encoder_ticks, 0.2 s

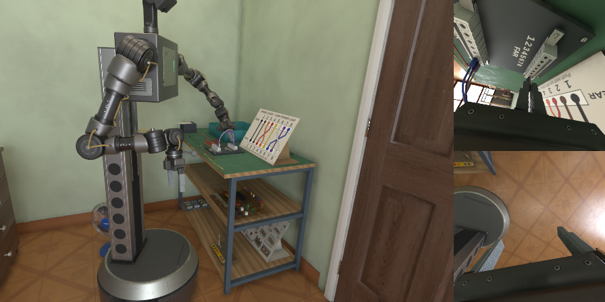R joints -29 9 -3 133 -35 -100 6, 224 -274 805, 11 -19 -98, 56 -80 22, 110. L joints 41 74 -84 102 -15 6 52, 439 391 857, 41 -54 -73, 80 60 0, 5. Torso joints 833. Base. Camera 459 -1265 1265, -3 96 -28, 100 5 5
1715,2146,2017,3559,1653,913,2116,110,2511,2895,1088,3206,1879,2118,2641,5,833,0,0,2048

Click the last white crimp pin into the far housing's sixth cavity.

1715,2146,2017,3559,1653,913,2116,110,2506,2889,1087,3196,1885,2121,2638,0,833,0,0,2048
